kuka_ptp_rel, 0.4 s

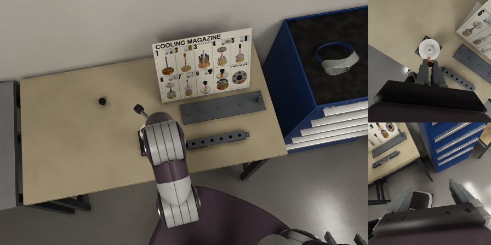R joints 94 21 24 133 58 44 12, 180 -363 249, 61 30 -73, 33 -94 -10, 94. L joints 38 -13 53 119 -49 9 -110, 268 380 245, 14 25 -96, 86 -51 -1, 13. Torso joints 872. Base. Camera -31 126 1396, 31 13 -94, 40 -92 0

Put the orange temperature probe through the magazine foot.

R: PTP_REL {A1 0.00, A2 2.27, A3 -4.45, A4 2.67, A5 0.43, A6 -0.26, A7 -0.60}
L: PTP_REL {A1 0.10, A2 -1.97, A3 10.95, A4 -7.03, A5 -11.71, A6 -1.12, A7 11.73}
L: GRIP(7.1)
SET_torso({t1 -2.4})
